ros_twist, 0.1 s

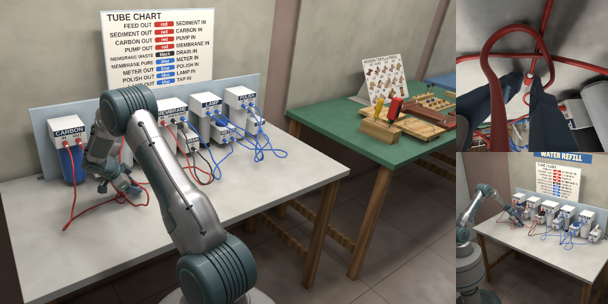R 698 76 23, 38 -50 -78, 93 24 29, 17. Base. Camera -420 190 796, 80 -35 -49, -37 -93 6

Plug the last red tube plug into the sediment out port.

twist: {linear: {x: -0.007, y: 0.002, z: -0.029}, angular: {x: 0.00, y: 0.00, z: 0.00}}
gripper: {position: 0.017}
cmd_vel: {linear: {x: 0.000, y: 0.000}, angular: {z: 0.00}}
